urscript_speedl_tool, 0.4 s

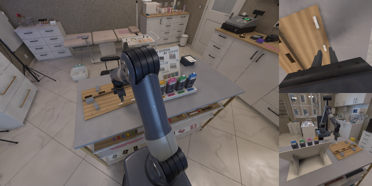R -132 605 497, 0 100 0, 42 0 -91, 25. Base. Head -18 48. Camera 1575, 0 74 67, 100 0 0

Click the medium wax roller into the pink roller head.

speedl(in_tool([-0.035, -0.016, 0.074, 0.00, 0.00, 0.00]), a=5)
rq_move(198)
set_base([0.000, 0.000, 0.000])
set_head([0.00, 0.00])
